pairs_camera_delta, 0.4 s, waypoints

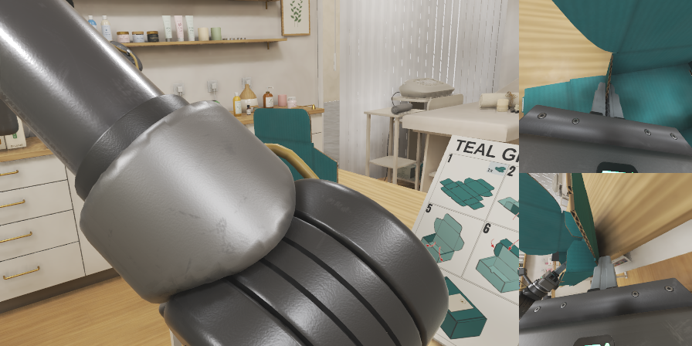R 26 169 676, 33 21 92, 42 84 -34, 0. L -46 95 944, 75 57 33, 23 24 -94, 3. Base. Camera 1271, -5 -96 -28

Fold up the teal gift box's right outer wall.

R: position x=+4 y=-32 z=+9 rotation rx=+9.2 ry=-11.2 rz=+9.8 | L: position x=+1 y=+4 z=+1 rotation rx=+1.8 ry=+0.1 rz=+0.2 grip=-3 | base forward=+0 left=+0 turn_left=+0.0
